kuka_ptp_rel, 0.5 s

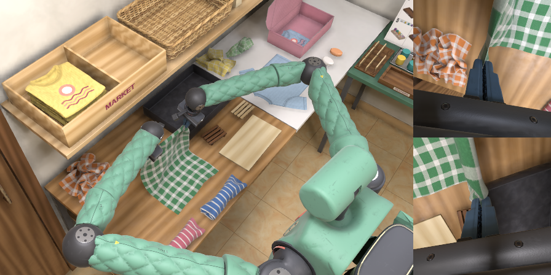R joints 90 42 -91 107 76 -82 -27, 804 -139 1019, 25 1 -97, 97 5 25, 3. L joints 104 38 -107 108 83 -74 -15, 790 108 1039, 25 1 -97, -97 -5 -25, 2. Torso joints 695. Base. Camera -25 700 2474, 39 -46 -80, -73 -68 4

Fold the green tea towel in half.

R: PTP_REL {A1 -2.01, A2 -2.00, A3 -1.43, A4 -4.90, A5 -1.24, A6 2.86, A7 -2.24}
R: GRIP(2.1)
L: PTP_REL {A1 -3.03, A2 -1.51, A3 -0.72, A4 -4.59, A5 -1.35, A6 2.07, A7 -2.40}
L: GRIP(0.4)
SET_torso({t1 1.4})
